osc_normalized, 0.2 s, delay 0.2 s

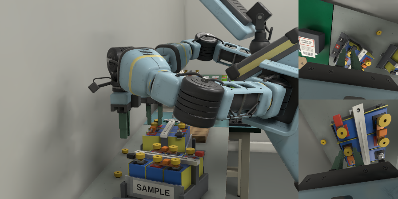R 515 19 141, 0 0 -100, -99 -12 0, 29. L 456 404 203, 0 0 -100, 18 -98 0, 16. Base. Camera -34 1432 511, 37 -91 -18, -93 -37 -2

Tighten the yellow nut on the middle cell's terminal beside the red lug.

[0.001, 0.000, -0.003, 0.001, -0.001, 0.665, 0.30, 0.000, 0.000, 0.000, 0.000, 0.000, 0.000, 0.71, 0.000, 0.000, 0.000]
